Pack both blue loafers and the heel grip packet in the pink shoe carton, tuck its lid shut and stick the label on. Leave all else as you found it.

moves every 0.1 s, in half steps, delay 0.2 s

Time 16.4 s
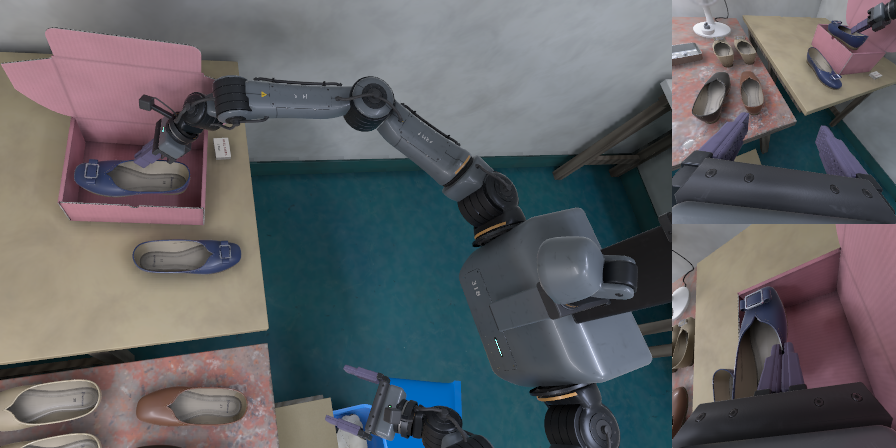C564 R450763378437574478494524597005e569703398 L565751254422554531537500593094e642709159

R500568502
R500560500
R500546500
R500530500
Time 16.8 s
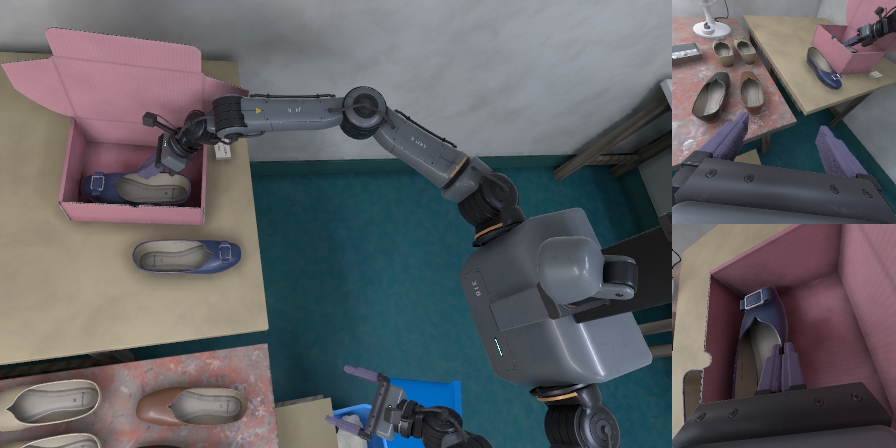C564 R450779378437574478494524597005e568710398 L565751254422554531537500593094e642709159

R500516500
R500510502500500500521
R498504502
R500502500
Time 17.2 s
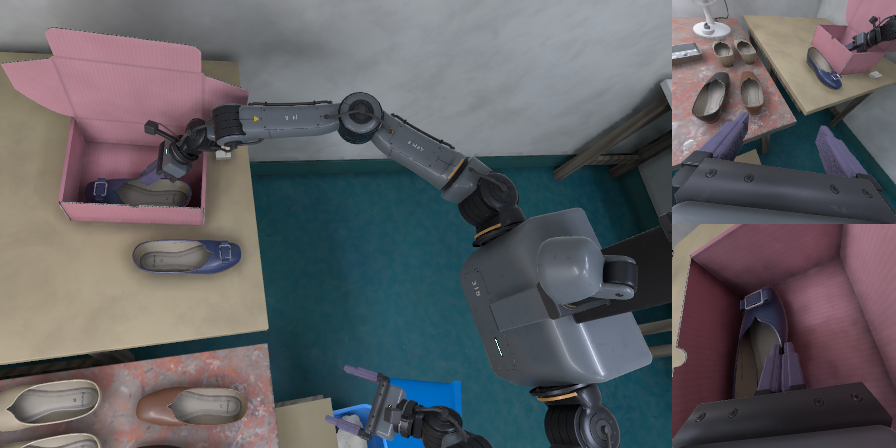C564 R450785378437574478494524597005e568714397 L565751254422554531537500593094e642709159

hold
hold
hold
hold
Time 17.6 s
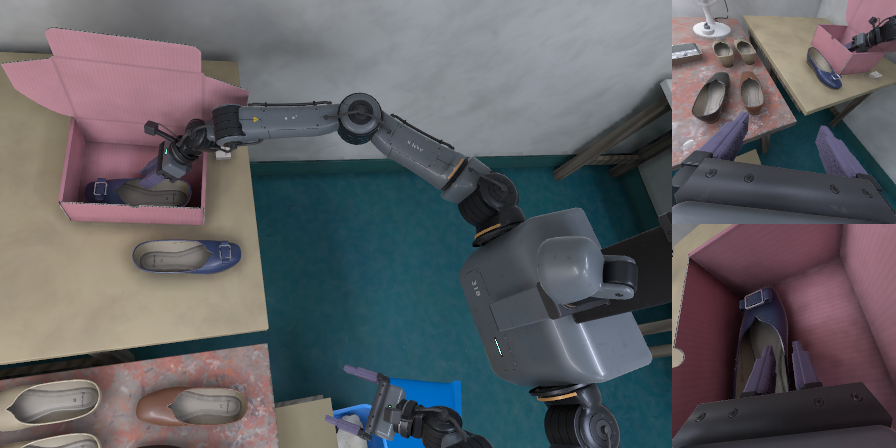C564 R450786378437574478494524597026e568715397 L565751254422554531537500593094e642709159

hold
R502494500
R506484501
R511466505
R518452504e519464527
R520440502504500501500e520460529
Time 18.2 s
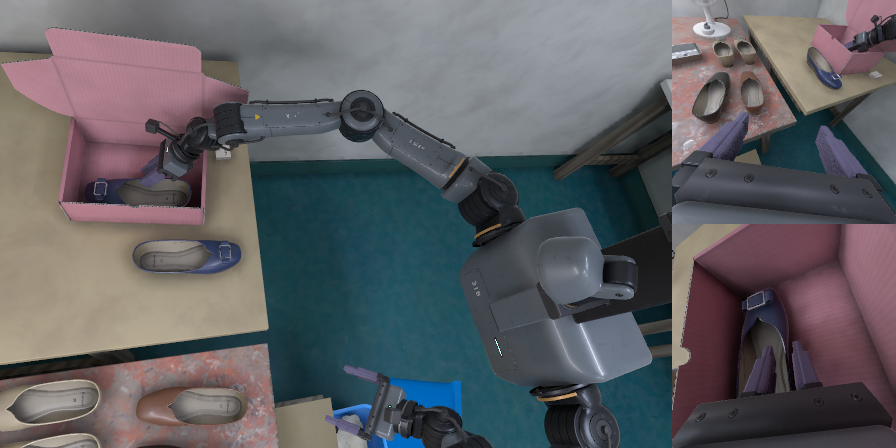C564 R451783378437574478494524597026e568714398 L565751253422554531537500593094e642709159

R521432497506500501500
R520426486508498500500
R517424477510498500503
R522432464512498501500
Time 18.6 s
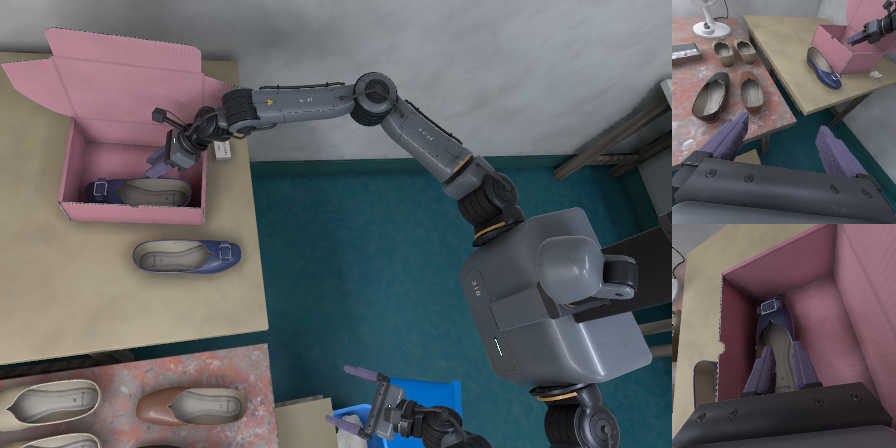C564 R456767378436575480493520598026e573704405 L565751254422554532537500593094e642709159

R529448453514496501506
R536470440514496501500
R540488431516498500504
R541500427516498500500
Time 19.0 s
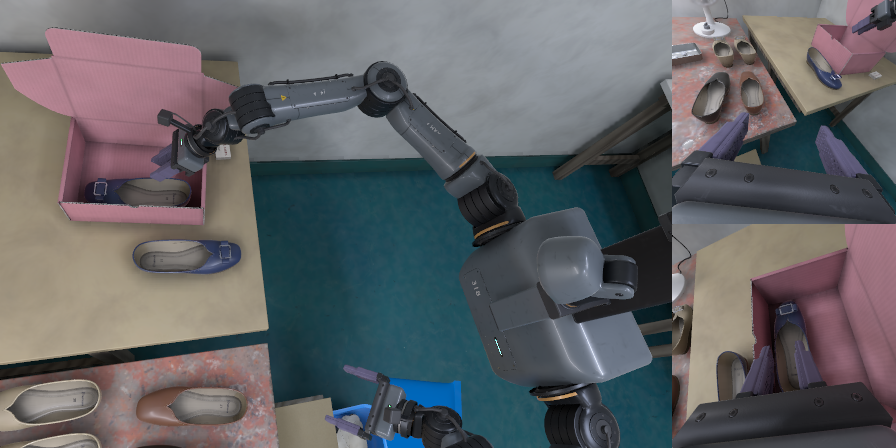C564 R461756370436575486491511599032e575699406 L565751254422554531537500593094e642709159

R544504424516496502504e490482481
R545506424516496502500e489480477
R545506424516498502504
R546508422516498502500
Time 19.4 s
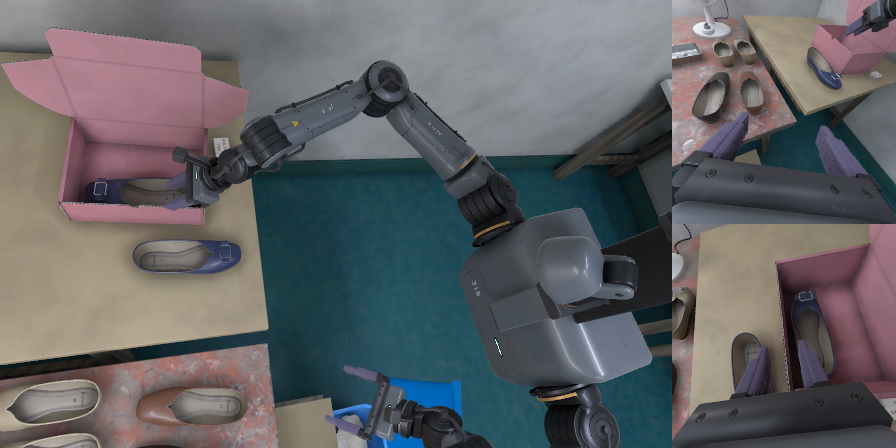C564 R471755353435576494489499599039e574696404 L565751254422554531537500593094e642709159

R544512420516496502500
R540522429514496501500
R536532440512498501500
R529544451510498500500e476500452
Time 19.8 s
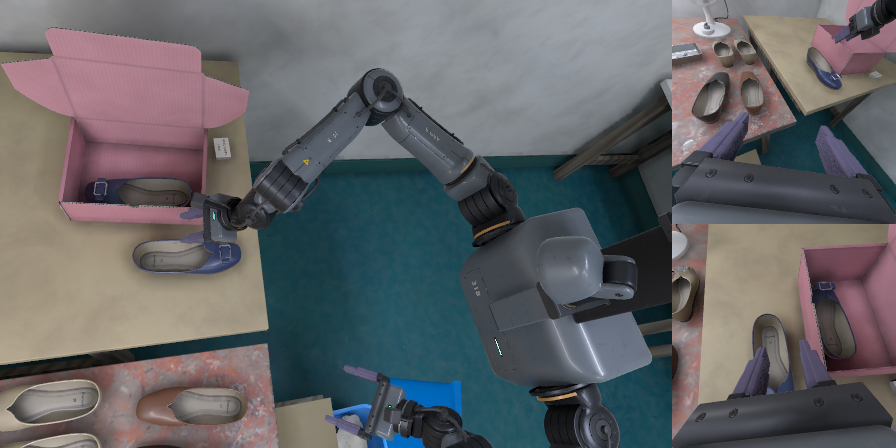C564 R481758336434575502487486598043e569693396 L565751254422554531537500593094e641709159

R526554457510498500503
R520554464508500500500
R519552469506500499500
R513536478
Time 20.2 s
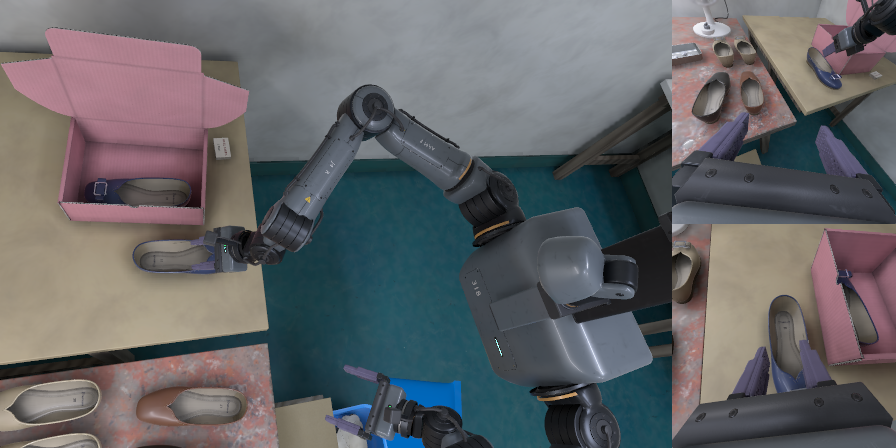C564 R487768325434574507486478597043e564693385 L565751254422554531537500593094e642709159

R506520489502498500500
R503508497
hold
hold
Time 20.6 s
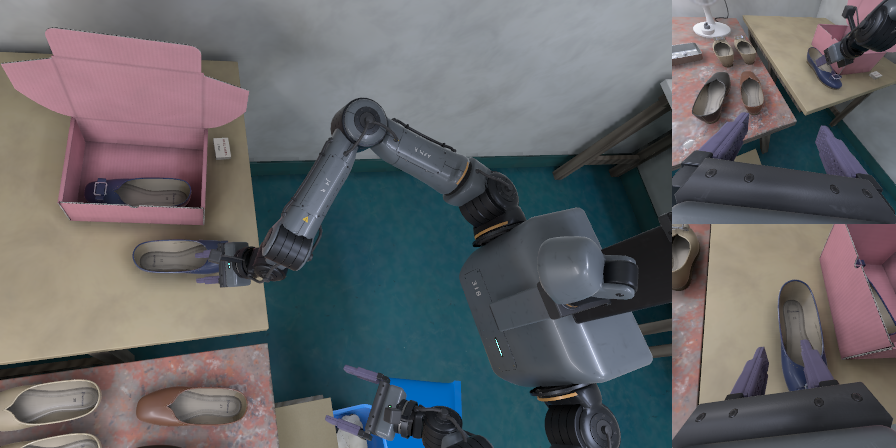C564 R490775321433574508485476596046e561696380 L565751254422554531537500593094e642709159

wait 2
R494506501
R487514501
R479524502500502500500
R469530499
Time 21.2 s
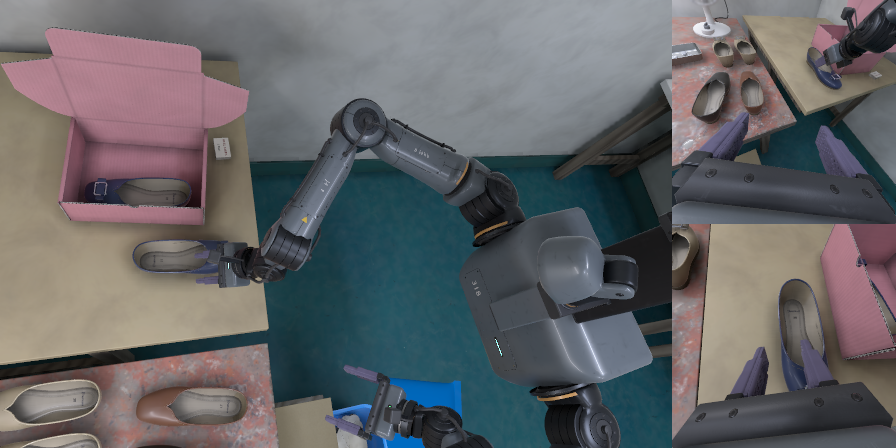C564 R489776321434574508485476596046e561697379 L565751254422554531537500593094e642709159

R465536500
R467538503
R475530503500502500500
R484516500
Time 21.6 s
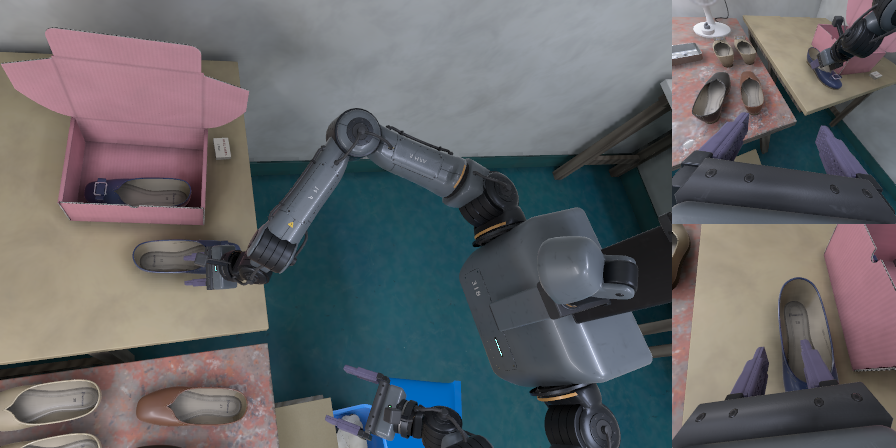C564 R482783321434574509486476596046e560701376 L565751253422554531537500593094e642709159

R492506498
hold
R502500500
R502500500500500500460
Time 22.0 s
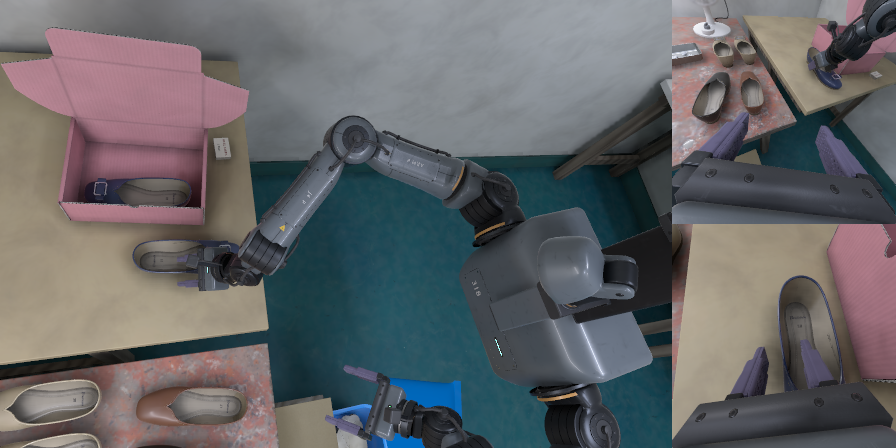C564 R479786321434574510487476596046e559704374 L565751254422554531537500593094e642709159

R500500500500500500460
R500500500500500500460
R500500500
R500500500500500500460
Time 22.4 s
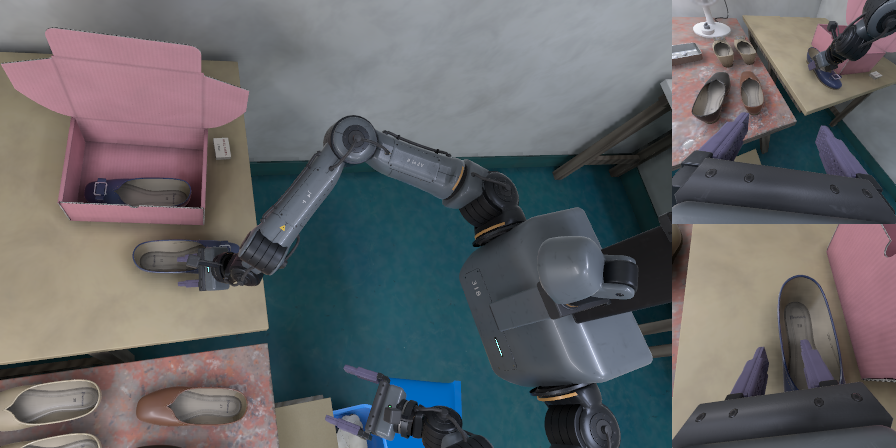C564 R479787322434574510487476596046e559704374 L565751254422554531537500593094e642709159

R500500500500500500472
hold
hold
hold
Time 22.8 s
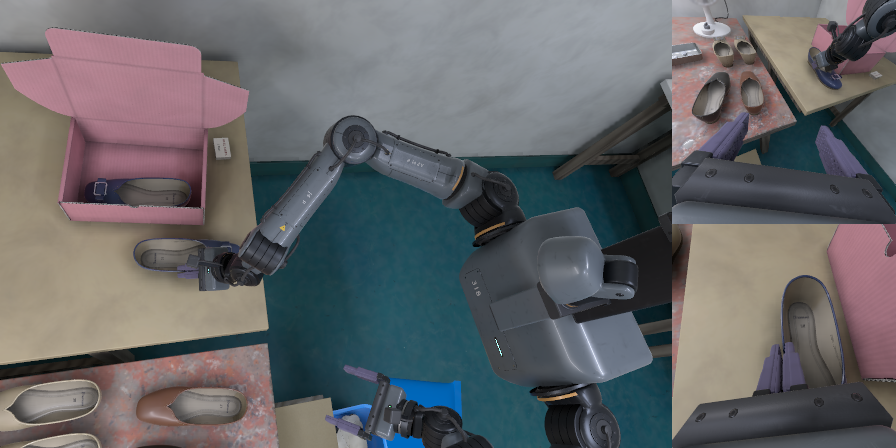C564 R479787322434574510487476596006e559704374 L565751254422554531537500593094e642709159

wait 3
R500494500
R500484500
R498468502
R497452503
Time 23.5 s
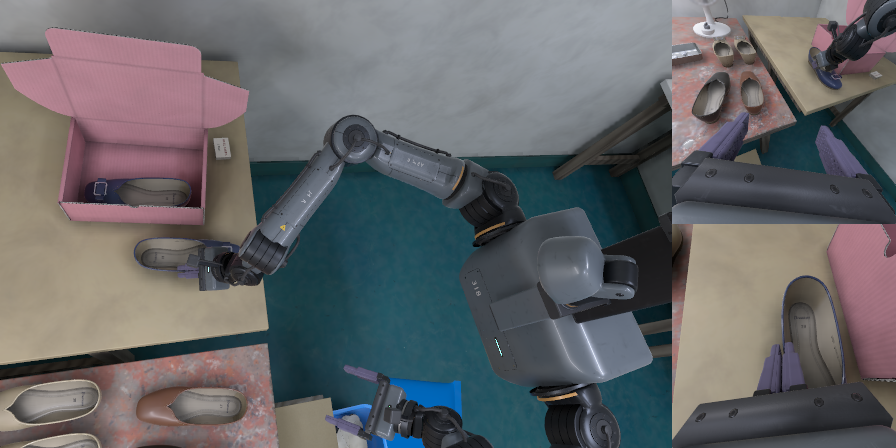C564 R479785321434574509487476596006e559703374 L565751254422554531537500593094e642709159

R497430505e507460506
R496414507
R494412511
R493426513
